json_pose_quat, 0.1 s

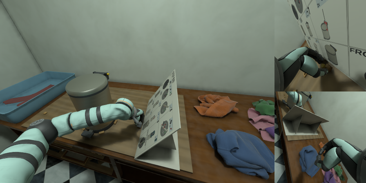R 379 -332 1114, 0 0 -100, 86 50 0, 0, tips 15 32 91, 16 47 91, 6 36 63. L 560 138 858, 0 0 -100, -96 27 0, 26, tips 13 -20 104, 20 -59 106, 5 -58 105. Base. Camera 181 23 1334, 79 24 -56, 26 -96 -5
{"right": {"position": [0.379, -0.332, 1.114], "rotation": [0.001, -0.499, -0.867, -0.001], "gripper": 0.000, "thumb": [0.015, 0.032, 0.091], "index": [0.016, 0.047, 0.091], "middle": [0.006, 0.036, 0.063]}, "left": {"position": [0.560, 0.138, 0.858], "rotation": [0.000, 0.603, -0.798, -0.001], "gripper": 0.026, "thumb": [0.013, -0.020, 0.104], "index": [0.020, -0.059, 0.106], "middle": [0.005, -0.058, 0.105]}, "base": [0.000, 0.000, 0.000]}

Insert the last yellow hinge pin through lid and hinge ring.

{"right": {"position": [0.379, -0.331, 1.114], "index": [0.016, 0.046, 0.092], "middle": [0.005, 0.036, 0.063]}, "left": {"gripper": 0.016, "thumb": [0.013, -0.025, 0.104], "index": [0.020, -0.053, 0.106], "middle": [0.005, -0.053, 0.105]}}
